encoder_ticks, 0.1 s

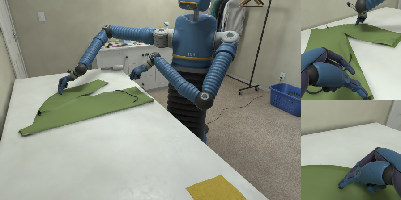R joints 80 103 -103 105 26 -53 148, 500 -902 20, 61 -9 -79, -15 -99 -1, 0, tips 17 33 144, 16 42 142, 6 38 71, -9 35 58. L joints 60 -7 -87 124 29 -82 92, 229 -399 102, -32 -39 -86, -78 63 0, 26, tips 16 -12 144, 15 -71 142, 6 -34 81, -9 -31 70. Torso joints 331. Camera 1633 191 682, -85 -28 -45, -32 95 1
2958,3219,874,3244,2349,1447,3735,0,17,33,144,16,42,142,6,38,71,-9,35,58,2734,1970,1053,3456,2382,1120,3090,26,16,-12,144,15,-71,142,6,-34,81,-9,-31,70,331

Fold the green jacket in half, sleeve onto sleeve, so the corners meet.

2958,3223,879,3242,2364,1452,3723,0,17,50,142,19,30,132,6,37,72,-9,33,63,2734,1971,1053,3457,2382,1120,3090,27,15,-11,143,15,-71,142,7,-35,81,-9,-31,71,331
